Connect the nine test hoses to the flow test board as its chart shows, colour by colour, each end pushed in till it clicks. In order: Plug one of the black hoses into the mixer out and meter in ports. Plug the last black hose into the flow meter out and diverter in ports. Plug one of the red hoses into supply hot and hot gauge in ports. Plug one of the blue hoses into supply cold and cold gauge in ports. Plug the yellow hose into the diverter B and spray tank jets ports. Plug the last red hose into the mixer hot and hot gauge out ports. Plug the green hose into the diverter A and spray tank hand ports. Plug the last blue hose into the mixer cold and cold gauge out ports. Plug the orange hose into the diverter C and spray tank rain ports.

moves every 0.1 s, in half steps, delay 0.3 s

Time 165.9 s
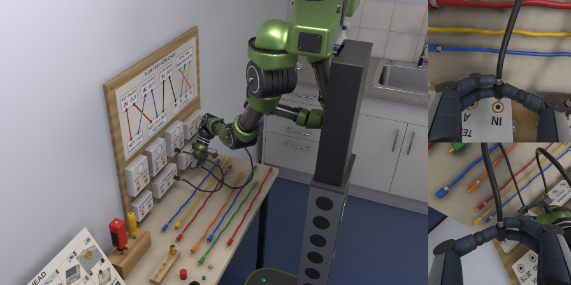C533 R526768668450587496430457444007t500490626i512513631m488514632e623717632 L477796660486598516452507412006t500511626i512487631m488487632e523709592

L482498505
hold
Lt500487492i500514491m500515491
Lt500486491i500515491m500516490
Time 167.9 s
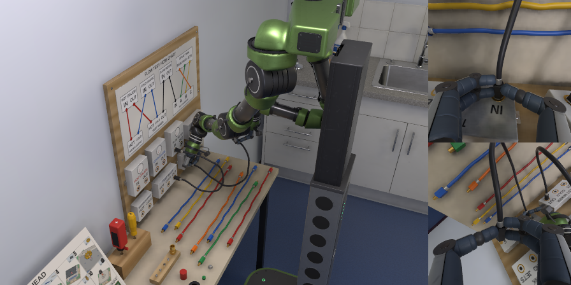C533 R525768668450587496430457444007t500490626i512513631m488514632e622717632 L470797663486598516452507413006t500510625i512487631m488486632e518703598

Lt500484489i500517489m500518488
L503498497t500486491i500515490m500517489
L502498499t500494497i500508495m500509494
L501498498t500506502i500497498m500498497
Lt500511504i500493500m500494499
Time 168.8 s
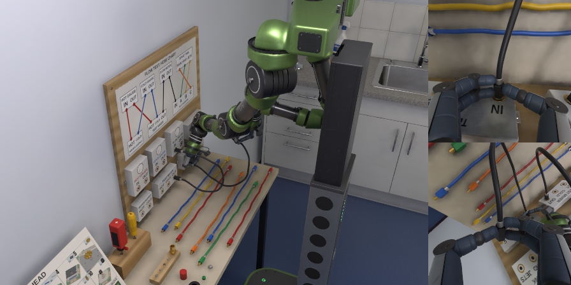C533 R526768668450587496430457444007t500490626i512513631m488514632e623717632 L470796663486598516452507413016t500516628i512483630m488484630e518703599

R496500499500496500500 L521434491502498501500m500501500
R492500500502492499500 L526410495506496502500m500501500
R482500499503486497500 L526390497510494503500t500499500
R472500496504482495500 L518378497518494503500
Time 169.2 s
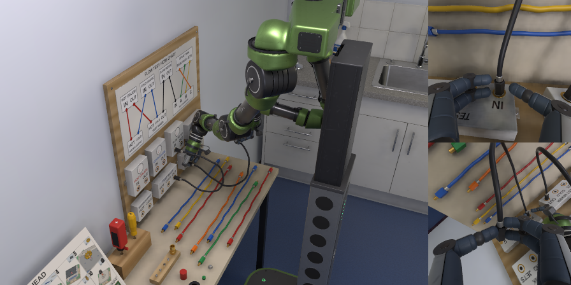C533 R526768668450587496430457444007t500490626i512513631m488514632e622717632 L471792663486598516452507413025t500522630i512480630m488479631e520707594

R459498492505478495500 L509374484524492505500i500501500
R450498486506478493500 L498378462529492506500
R441494481508476494500 L491388435531490507500
R434492475508478494500 L487404409531490507500
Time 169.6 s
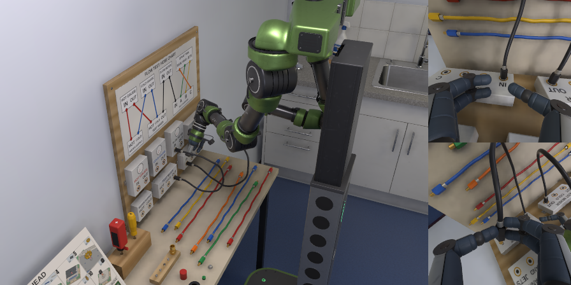C533 R522768668452588493434459437007t500490626i512513631m488514632e618719634 L475774663484596522454513412024t500521630i512479630m488480630e525713585

R432490470509476492500 L484424389527486506500
R424488466509476492500 L482450374522484502500
R421486465509476492500 L479482369517480499500
R418486466509478492500 L479514371512476495500
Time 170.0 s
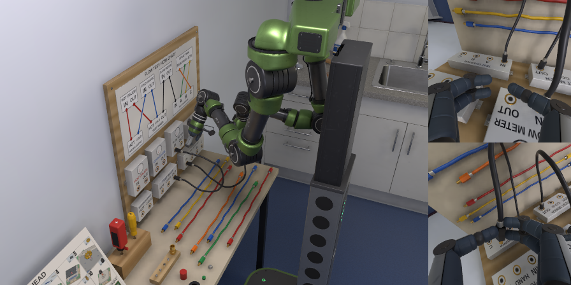C533 R513768666457590490441464427007t500490626i512513631m488514632e609722640 L473756653479590538458527413024t500521630i512480630m488480630e529720569

R418486466507478491500 L482546380507474491500
R420486467507478490500 L485574394501472488500
R424488468507478490500 L490596410498472487500
R428488469509480490500 L496610426496472486500
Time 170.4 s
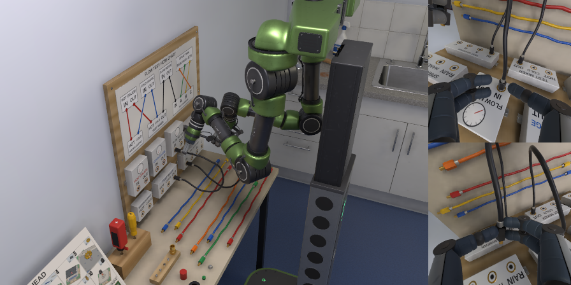C533 R499766660463592490450471418007t500490626i512513631m488514632e594724644 L469754632476587544469536412023t500521630i512480630m488480630e535724553

R432490468509482492500 L503618438497472489500
R435490465509484492500 L509620453496472493500
R445490466508486494500 L512608466497476497500
R458492471507490496500 L512582479498482499500
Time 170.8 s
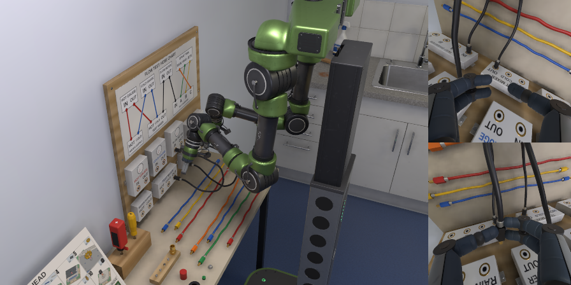C533 R486764655470595490459477412007t500490626i512513631m488514632e579724644 L467770617476589539486537408023t500521630i512480630m488480630e540724546

R474494480505492497500 L510552488
L508526494
L505510497500498500500
hold
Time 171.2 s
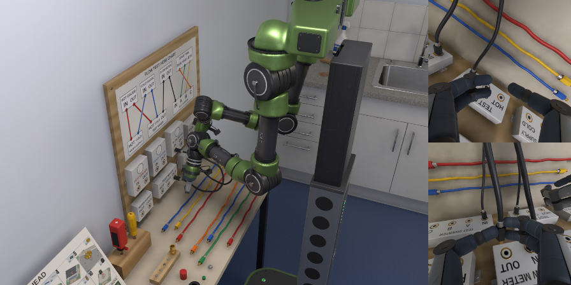C533 R477763650474596492465483408007t500490626i512513631m488514632e570723643 L469787611473590535499536407023t500521630i512480630m488480630e541724544

hold
hold
hold
R485500508501502498500
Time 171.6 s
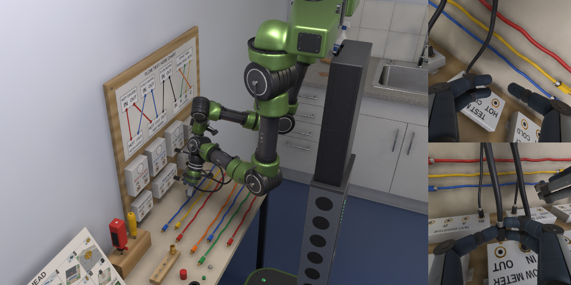C533 R476763649475596492467484407007t500490626i512513631m488514632e569723643 L469789611473590534501536407023t500521630i512480630m488480630e541724544

R471498515499502496500
R463498519499502496500
R466498517
R471498515
R476498512
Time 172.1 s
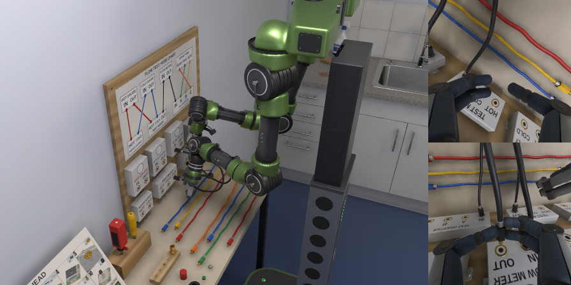C533 R473763651476597492465484408007t500490626i512513631m488514632e564722643 L469789611473590534501536407023t500521630i512480630m488480630e541724544

R483498508
R493498504t500512493i500486491m500486491
Rt500513492i500485491m500484491
Rt500515490i500483489m500483489
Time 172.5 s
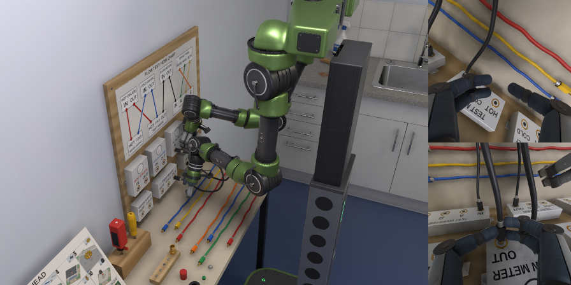C533 R468763653477597492465484408007t500490626i512513632m488514632e560720643 L469789611473590534501536407023t500521630i512480630m488480630e541724544

Rt500516489m500482488
Ri500482489m500482489
R493498504
R483498508
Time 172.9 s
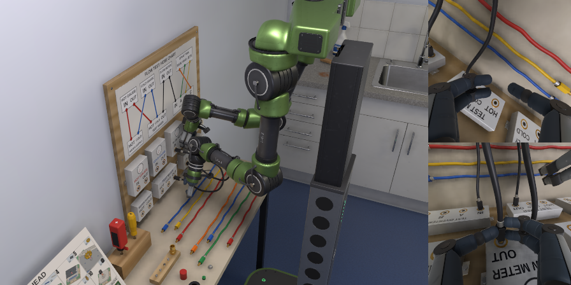C533 R468763653477597492465484408006t500490625i512513631m488514632e560720643 L469789611473590534501536407023t500521630i512480630m488480630e541724544

R474496511
R469496514
R469496514
R474496511
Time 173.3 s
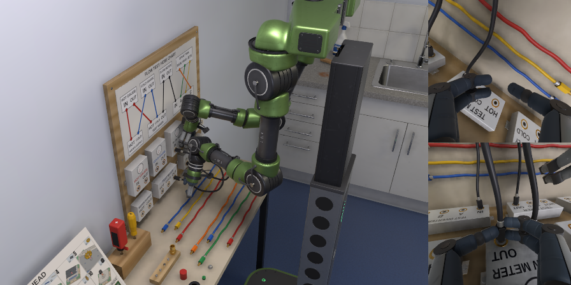C533 R467763654477597492465484408006t500490625i512513632m488514632e558720643 L469789611473590534501536407023t500521630i512480630m488480630e541724544

R486498506
R500498500
R507500498
R507500496
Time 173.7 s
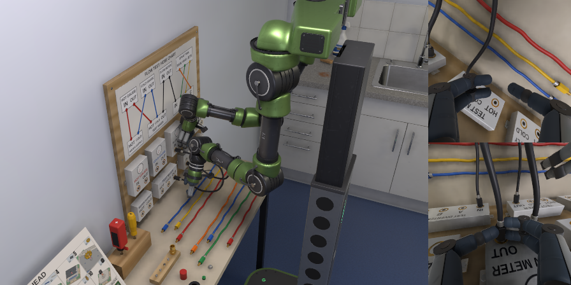C533 R466763654478597492465484408006t500490625i512513631m488514632e557719644 L470789611472590534501536407023t500521630i512480630m488480630e541724544

hold
hold
hold
R502500499t500513492i500485490m500484490
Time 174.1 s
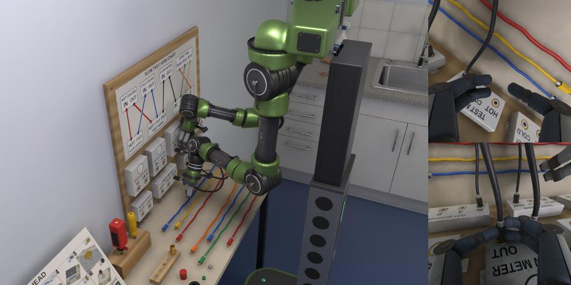C533 R466763654477597492465484408006t500490625i512513631m488514632e558720644 L469789611473590534501536407023t500521630i512480630m488480630e541724544

R500500500t500504498i500493495m500492494
Rt500493503i500503498m500502498
R500498500t500489504i500507499m500506499
R502494501t500488504i500507499m500507499
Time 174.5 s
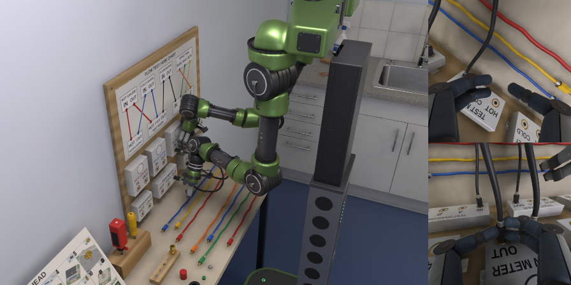C533 R466763654477597492465484408007t500490625i512513632m488514632e558720644 L469789611473590534501536407023t500521630i512480630m488480630e541724544

R506488502t500489504
R516474502t500496501m500502500
R526462505499504502500t500501500 L501500496500496500500
R539460517498512506500t500502499 L502502486500490500500
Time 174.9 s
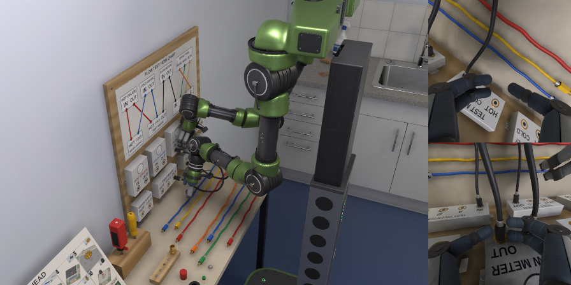C533 R466762654477597492465484408025t500478629i512520630m488520630e558720644 L469789611473590534501536407023t500521630i512480630m488480630e541724544

R548468530497520510500 L501506473498484499500
R551488546497530512500i500499500 L498510462498476499500
R547508555498538514500 L496514455496470499500
R539528559499544512500 L497516451497466497500
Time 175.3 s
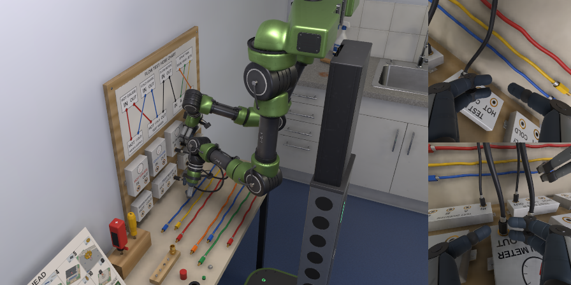C533 R471756657474596493461483410025t500478629i512521630m488520630e563721644 L469790609471590533505536407023t500521630i512480630m488480630e542724544

R534540556497546510500 L496516449497466497500
R530550548498546508500 L496514449499466498500
R528556541498546506500 L496514449498468499500
R529560535499548504500 L498514449498468499500
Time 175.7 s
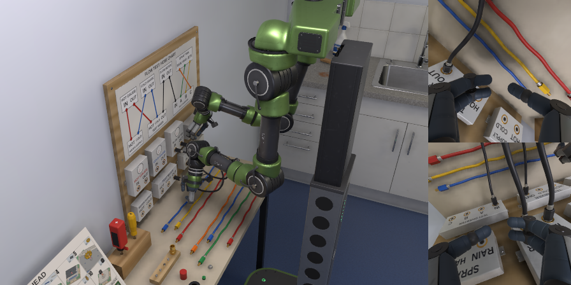C533 R478759666466594498442478421024t500479629i512520630m488520630e570723646 L468792601467591526522534409023t500521630i512480630m488480630e543724542

R530562532499548504500 L499514452496468499500
R534564528498548501500 L499514454497468497500
R535562524498548501500 L497514453497468497500
R540562520498548501500 L497514453497468497500
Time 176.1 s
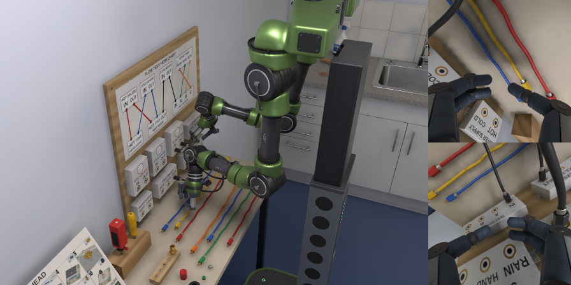C533 R482769673464593507424475440024t500479629i512520630m488520630e574723646 L467795593464591518539533414023t500521630i512480630m488480630e544724541

R543560516499548502500 L497514453496470499500
R549560512500548500500 L497512453498470499500
R551556510500546500500 L499512454498470499500
R554554507498546499500 L499512454498468499500
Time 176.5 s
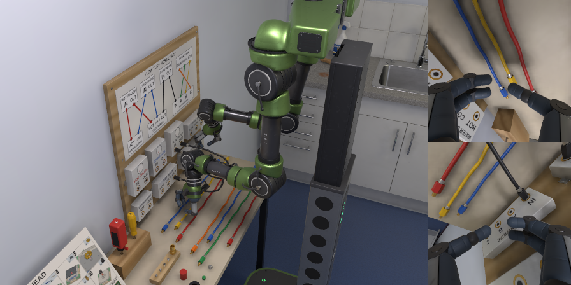C533 R488780677466593516411474464024t500479629i512520630m488520630e576724646 L466797585463592510555530422023t500521630i512480630m488480630e545724541

R557550504498546501500 L497514453496468499500
R558548502498548501500 L497514453497468497500
R559546498498548499500 L497514453497468497500
R561546497498548499500 L499512454497470497500
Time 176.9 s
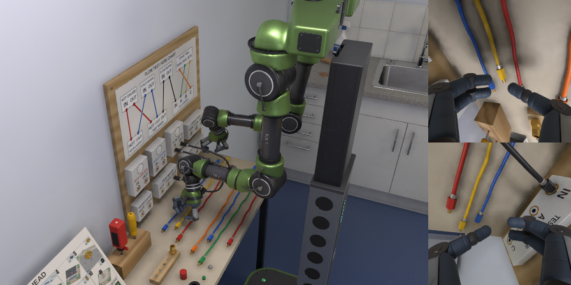C533 R497790678472593524404473489024t500479629i512520630m488520630e580724646 L465800577462593502568529433023t500521630i512480630m488480630e545724541

R562544495498548499500 L499512454496470499500
R560544494500546500500 L498512456498470499500
R556542493499544498500 L498512458498472499500
R545536494499534498500 L499510466498476499500
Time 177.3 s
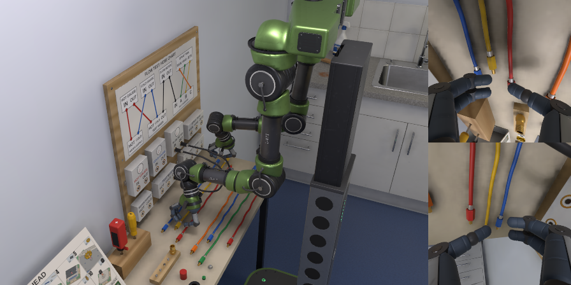C533 R507797678479593530405473516024t500479629i512520630m488520630e584724645 L465802569464593494579527445023t500521630i512480630m488480630e544724542

R533526495499526498500 L499506475498484499500
L500502485498490499500
R511506499
R504500499500502500500
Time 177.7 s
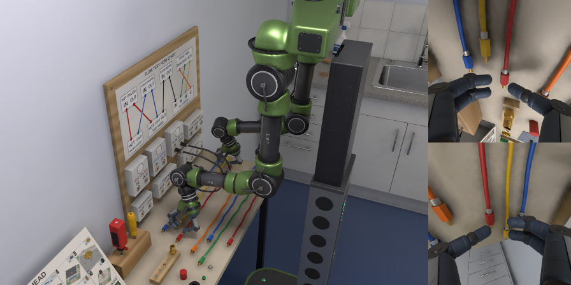C533 R515804677487593533411474537024t500479629i512520630m488520630e587724644 L464804563466593488587526457023t500521630i512480630m488480630e544724543

hold
hold
hold
hold
hold
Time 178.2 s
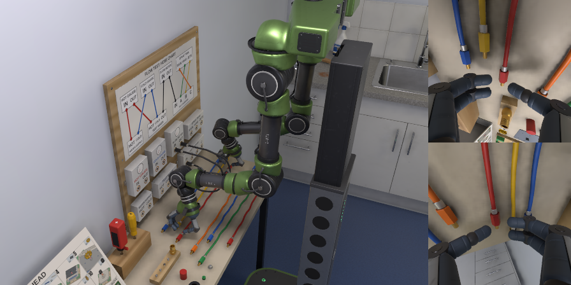C533 R516805677488594533412475540024t500479629i512520630m488520630e587724644 L464804562466593487587526459023t500521630i512480630m488480630e543724543

L502500501
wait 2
R502508499499500498500 L502506501499500498500
R502516499497500495500 L500514500498500493500
R500528500496502491500 L499526502496498491500
R498536499495502488500 L498536501497498489500
R498536499 L498538501497498489500
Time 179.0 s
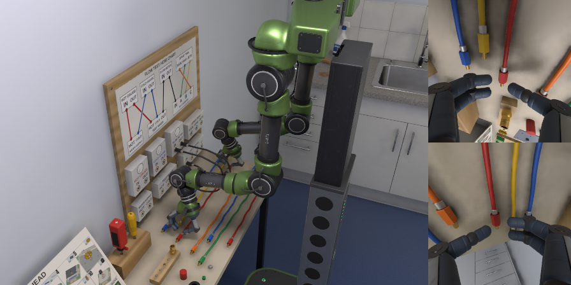C533 R516806677489594533411476540024t500479629i512520630m488520630e586724644 L464805562468594486588524459023t500521630i512480630m488480630e542724543

R501530498497502495500 L500532500
R502520499 L502522499
L502512499
R502506499500500500500 L502506499
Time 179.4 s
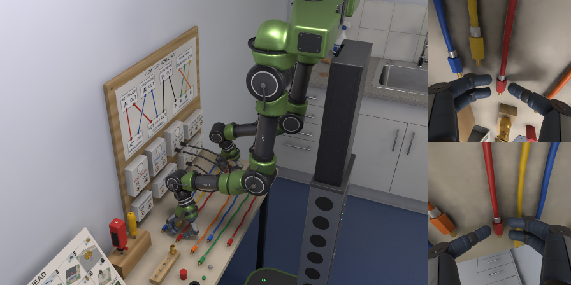C533 R516812677495595531411482541024t500479629i512520630m488520630e581724646 L464811563474595484589518459023t500521630i512480630m488480630e537724546

hold
Rt500498502 Lt500502501
hold
Rt500497503 Lt500503502
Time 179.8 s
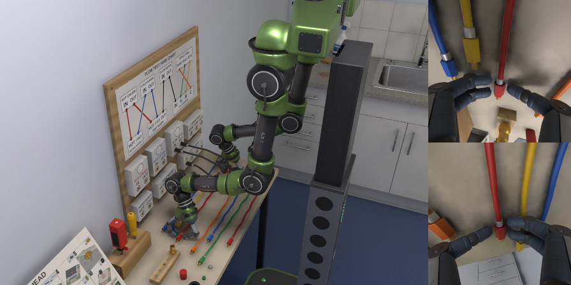C533 R516813677495595531411482542022t500481628i512520630m488520630e580724646 L464813562474595484590518459022t500519628i512480630m488480630e536724546

hold
Rt500503502i500495500m500495500 Lt500497502i500504501m500505500
R500506500 L502506501
R500508500t500503501m500495500 Lt500497501i500505500m500505500
R499510502t500503501i500495500m500495500 L500510500t500496501i500505500m500505500
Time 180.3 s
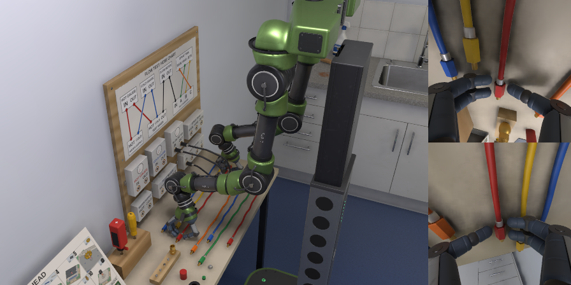C533 R516813677496595531411483542022t500481628i512519630m488520630e580724646 L464813562474595484590517459021t500520628i512481630m488481631e536724546

R499510502t500503501i500495500m500495500 Lt500497501i500505500m500505500
R498510501t500498502m500501500 L498510501t500502502i500505500m500499500
Rt500504498i500495497m500494497 Lt500499500i500503498m500503498
Rt500512493i500490494m500488493 Lt500490495i500509495m500510495
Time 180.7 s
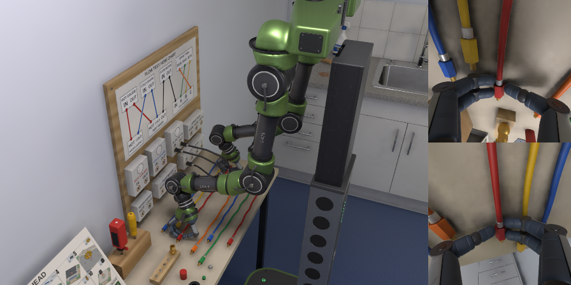C533 R516813677496595531411482542011t500486627i512514631m488515631e580724646 L464813562474595484590517459011t500514628i512486631m488486631e536724546

R499506502t500518488i500485491m500483490 L500506500t500483489i500514491m500516491
R500496500 L500498500t500481487i500516490m500517490
R502480499503498505500 L500482500501502504500t500483488m500517490
R507458498503496511500 L500460500504504509500i500516491
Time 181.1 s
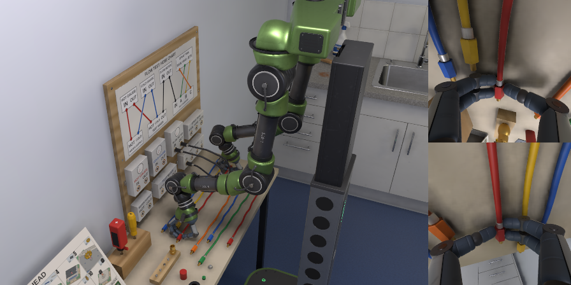C533 R516813677495595531411482542009t500488626i512512629m488514630e579724646 L464813562474595484590518459009t500513627i512488630m488486630e535724546

R524436490503492518500t500513492m500484491 L500442500504508514500t500487492i500515491m500516491
R548420478500484521500t500510495i500488493m500487493 L499434502503518511500t500490495i500512493m500513493
R567412461498474522500t500511494i500487492m500486492 L495438503500526508500
R574408444496466522500t500513493i500485492m500485491 L488444505495536503500
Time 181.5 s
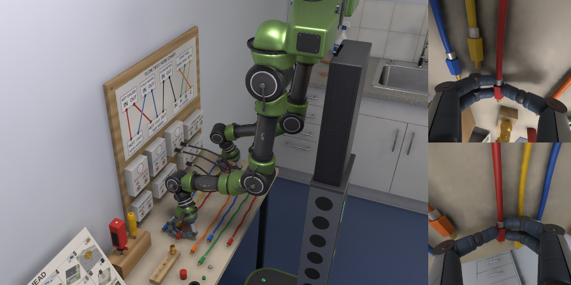C533 R516808677490594532411477539007t500490625i512513630m488514631e586725645 L463809563470594486588521458006t500510625i512487631m488486631e540725544

R570410429495462519500t500515490i500484490m500483489 L481450507492540500500t500490495i500512493
R560412415493458519500 L479456509490544497500
R547420407491458518500 L476460510490546497500
R534426402491456518500i500483490 L476466510491548495500
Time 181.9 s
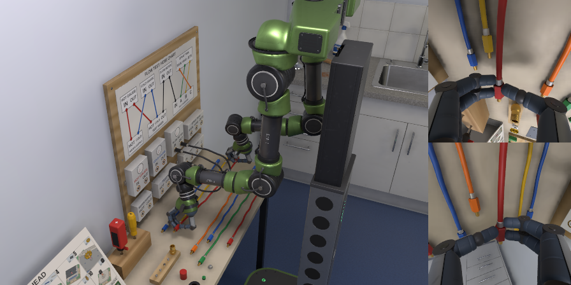C533 R527793668474593527409467525007t500490625i512513631m488514631e609722639 L462799563465593491578523442007t500511625i512487631m488487631e543724543

R520436400491458516500 L475472507491548495500
R508446398489458516500 L475478507491548495500
R494456398489458516500 L475484507491548495500
R482464397489460516500 L475488507491548495500
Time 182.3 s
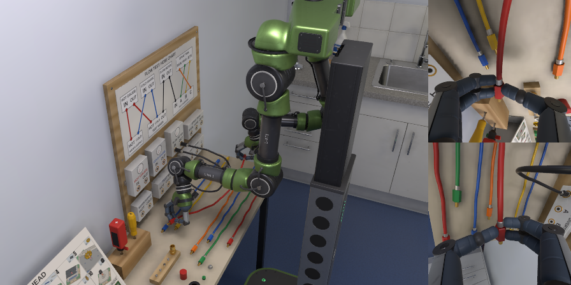C533 R533781652459590514409458504007t500490625i512513631m488514631e626716643 L457793565466594495560518422007t500511625i512487631m488487631e542724543

R468472395489460516500 L476494505491548495500
R456478394490462514500 L476498505491548495500
R445482393490462514500 L476502505493548496500
R436484390489462516500 L476506504493548494500
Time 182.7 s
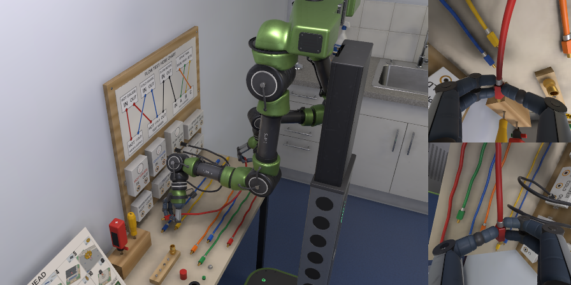C533 R530774635450587499414450486007t500490625i512513631m488514631e627715654 L453790567468595500536512408007t500511625i512487631m488487631e541724544

R425486391491462518500 L476508504493548494500
R416488395491464518500 L478510504493548496500
R405488404493464519500 L479512507493548496500
R396490414493464519500 L479514507493546496500
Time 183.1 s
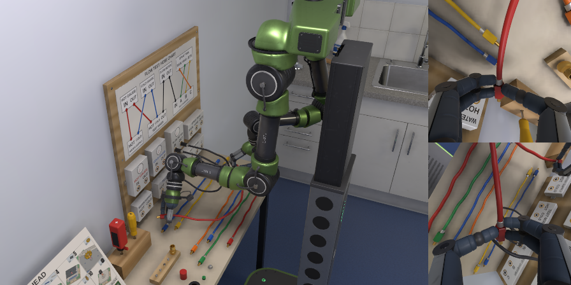C533 R520771617444581483424442471007t500490625i512513631m488514631e615719657 L449791568472596504510507401007t500511625i512487631m488487631e539724545

R387492428495464519500 L479514507493546496500
R379496444496466520500 L479514507493544496500
R374502466498468520500 L481512507493544496500
R375512487500470521500 L481512509493542496500
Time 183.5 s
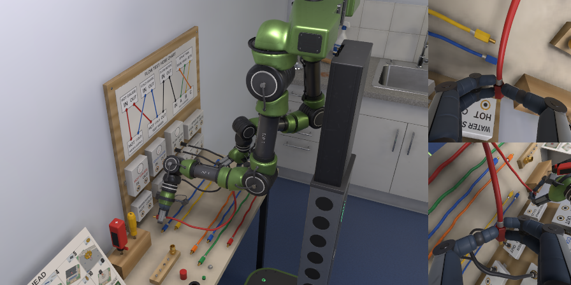C533 R502770601441574468438433459007t500490625i512513631m488514631e601723651 L445794569477597507482503402007t500511625i512487631m488487631e538724545

R393516505501474517500 L483508508492536498500
R421516513502480513500 L488506507494528498500
R454510514502488509500 L493504504496516499500
R481506509 L499500502498508499500
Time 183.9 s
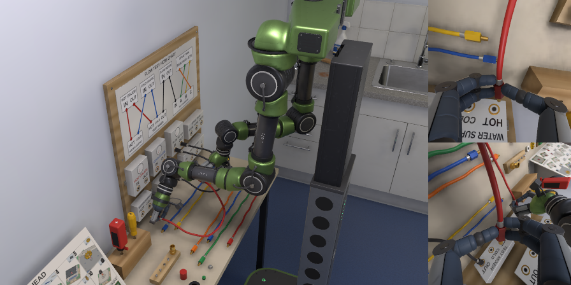C533 R481771597440568457454427450007t500490625i512513631m488514631e587724644 L442796570481598508459500409007t500511625i512487631m488487631e536724546

Rt500514491i500484490m500484490
Rt500510494i500487492m500486492
Rt500510495i500488493m500487493
hold
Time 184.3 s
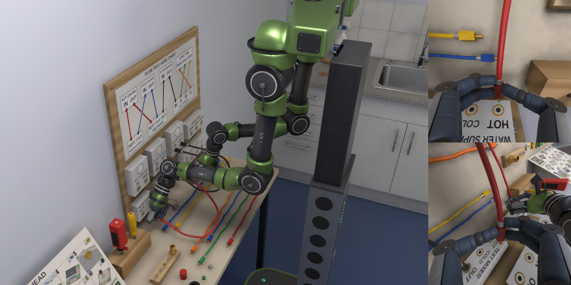C533 R475773599440566454459426447007t500490625i512513631m488514631e583724643 L441797571482598508452499412007t500511625i512487631m488487631e536724546

L498500501
L485498508500502500500
L473496513499504502500
L468496516
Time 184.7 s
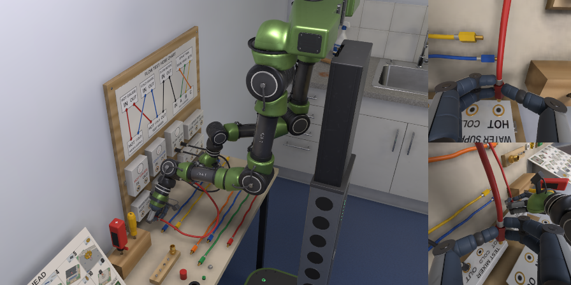C533 R475773599440566454459426447007t500490625i512513631m488514631e583724643 L441797571482598508452499412007t500511625i512487631m488487631e536724546

L468496516
L471498515
L473496513500500500500
L483498508
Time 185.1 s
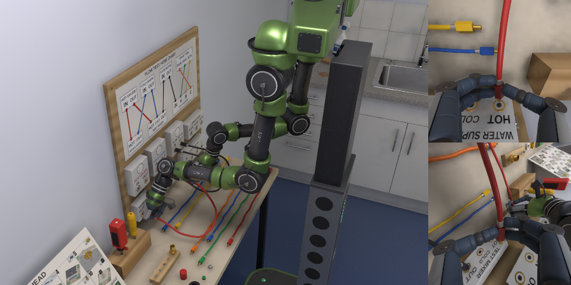C533 R475773599440566454459426447007t500490625i512513631m488514631e583724643 L436797573482598508451498413007t500511625i512487631m488487631e531724548

hold
Lt500488493i500514492m500514492
Lt500486492i500515491m500516491
Lt500485490i500517490m500517489
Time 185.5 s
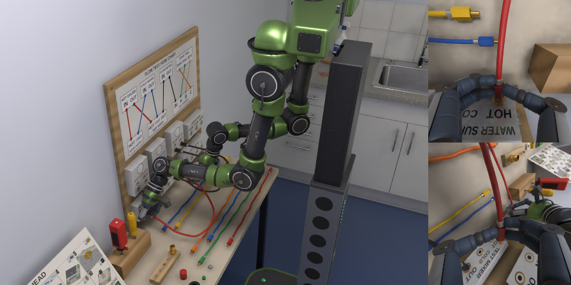C533 R475773599440566454459426447007t500490625i512513631m488514631e583724643 L433797574482598508451498413007t500511625i512487631m488487631e528723550

R500498500
L493498504t500485490
L483496510i500517489
L475496514
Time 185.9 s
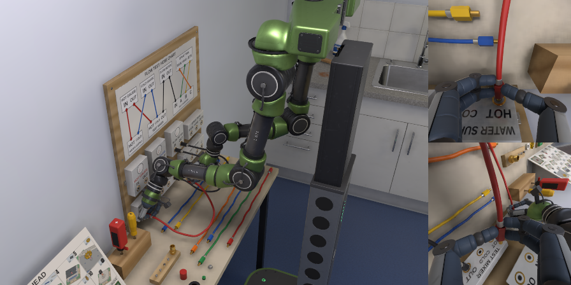C533 R475773599440566454459426447007t500490625i512513631m488514631e583724643 L433797574482598508451498413006t500510625i512487631m488487631e528723550

L469496514
L468494516
hold
L485496508
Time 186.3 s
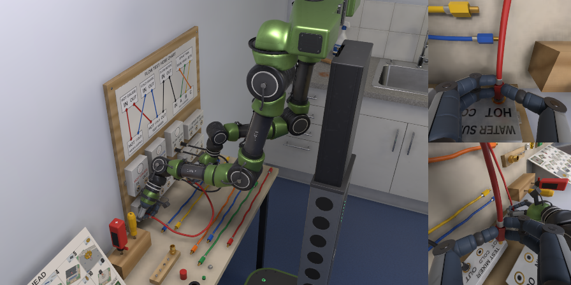C533 R475772598440566454459426447007t500490625i512513631m488514631e583724643 L431797575483598508451498413006t500510625i512487631m488487631e525723551

L502498501
L509498498
L509498498
hold
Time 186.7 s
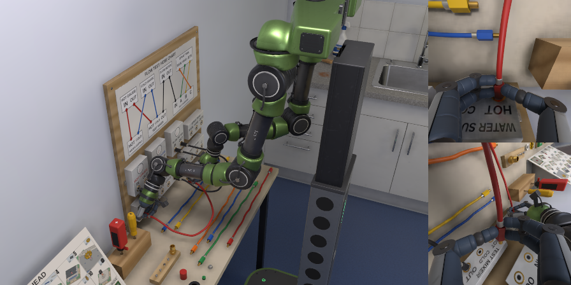C533 R476772598440566454459426447007t500490625i512513631m488514631e583724643 L430797575482598508451498413006t500510625i512487631m488487631e524722552

hold
hold
hold
L504498501
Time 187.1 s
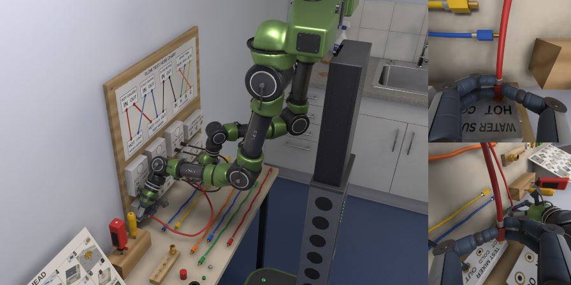C533 R475773599440566454459426447007t500490625i512513631m488514631e583724643 L430797575482598508451498413006t500510625i512487631m488487631e526723551

L502498501t500490495i500511493m500512492
Lt500501501i500501497m500502497
L502498501t500510504i500494499m500494499
L502496501t500511504i500493499m500493499
L504490499t500512504i500493500m500493499
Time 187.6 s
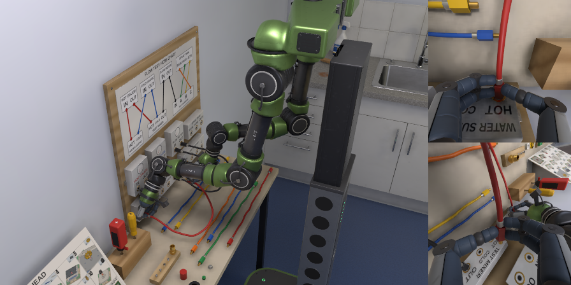C533 R475772599440566454459426447007t500490625i512513631m488514631e583724643 L430797575482598508451498413007t500511625i512487631m488486631e526723551

L509476496t500506502i500496501m500496500
R497498497502498499500 L520462489t500501500m500499500
R485496485505496497500 L532448474504494499500t500499500
R470492473509492496500 L544440454508488500500
